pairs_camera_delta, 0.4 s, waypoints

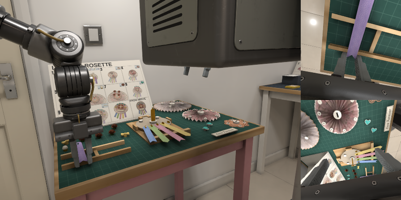R 185 -111 780, -23 97 8, 45 18 -87, 110. L -177 158 498, 5 97 22, 89 -14 44, 21. Base. Camera 279, -5 -97 -22

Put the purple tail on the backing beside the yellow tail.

R: position x=+0 y=+0 z=+0 | L: position x=+15 y=-21 z=+4 rotation rx=+0.0 ry=-0.5 rz=-0.2 grip=-10 | base forward=+0 left=+0 turn_left=+0.0
